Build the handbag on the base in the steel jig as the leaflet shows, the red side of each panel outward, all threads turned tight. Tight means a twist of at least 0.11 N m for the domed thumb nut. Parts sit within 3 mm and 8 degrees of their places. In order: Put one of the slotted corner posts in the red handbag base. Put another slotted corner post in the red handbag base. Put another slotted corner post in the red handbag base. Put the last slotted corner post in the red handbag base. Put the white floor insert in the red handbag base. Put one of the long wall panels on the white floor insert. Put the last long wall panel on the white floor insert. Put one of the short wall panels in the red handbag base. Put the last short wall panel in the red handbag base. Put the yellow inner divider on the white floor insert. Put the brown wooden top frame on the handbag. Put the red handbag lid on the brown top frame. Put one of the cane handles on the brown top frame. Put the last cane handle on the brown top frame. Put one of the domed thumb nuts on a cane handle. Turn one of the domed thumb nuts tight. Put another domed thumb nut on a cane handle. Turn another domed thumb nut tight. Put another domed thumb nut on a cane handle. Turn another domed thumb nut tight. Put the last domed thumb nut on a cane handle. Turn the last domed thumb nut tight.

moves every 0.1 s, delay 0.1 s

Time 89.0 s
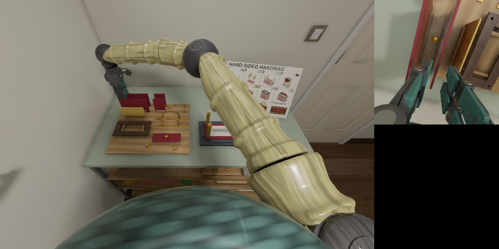C551 R408645422500600500501500400026e513566368 E490551

R516506500
R524509500
R527512500500501501500
R518516500
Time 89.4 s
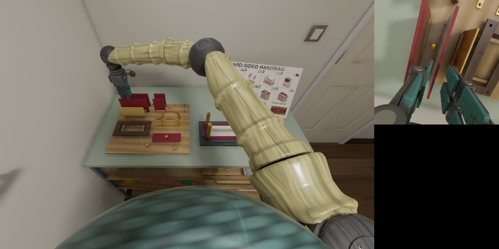C551 R414648422500600500501500400026e520565370 E490551

R507518500499500500500
R501518499
R500516499
R500509500
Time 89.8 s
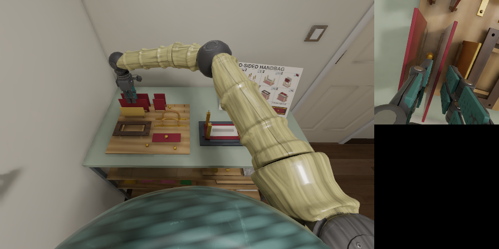C551 R419655422499600500500500400026e525569371 E490551

R500502500
hold
R500499500500500500474
hold
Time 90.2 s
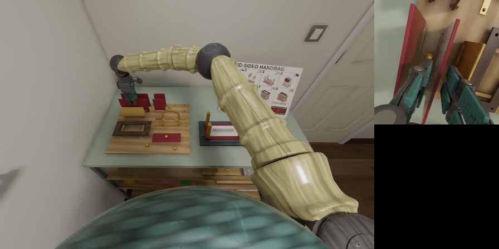C551 R419657422499600499500499400026e524570371 E490551

hold
hold
hold
R500500499
hold
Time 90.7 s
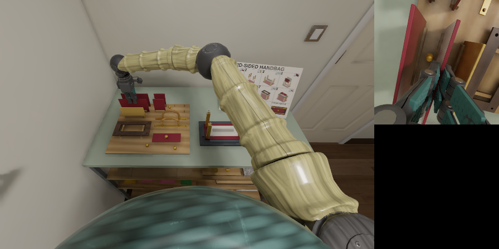C551 R419657423499600499500499400004e524570371 E490551

hold
R500490500
R500479500
R501467500
